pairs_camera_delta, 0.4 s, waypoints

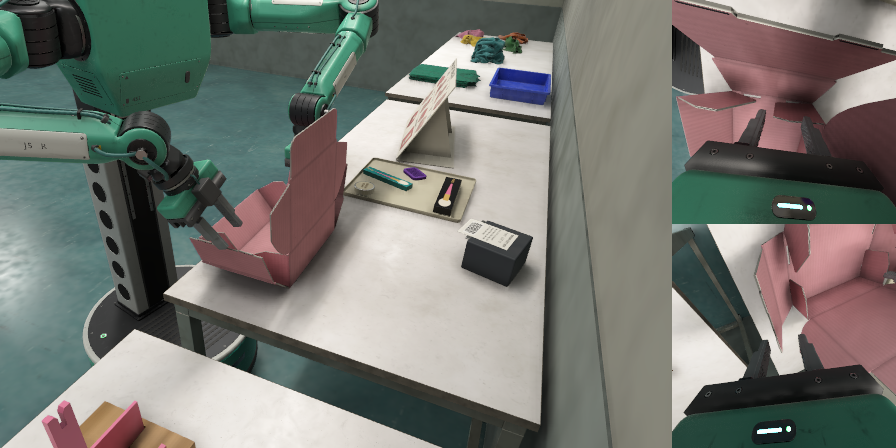R -191 14 814, 45 66 59, 36 -75 56, 42. L -61 -74 1133, 0 86 52, 93 19 -31, 53. Base. Camera 1422, 5 -85 -52

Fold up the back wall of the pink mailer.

R: position x=-15 y=+48 z=-26 rotation rx=+8.7 ry=+1.3 rz=-1.9 grip=+14 | L: position x=-7 y=+11 z=+7 rotation rx=+0.7 ry=-0.7 rz=+2.5 grip=-1 | base forward=+0 left=+0 turn_left=+0.0
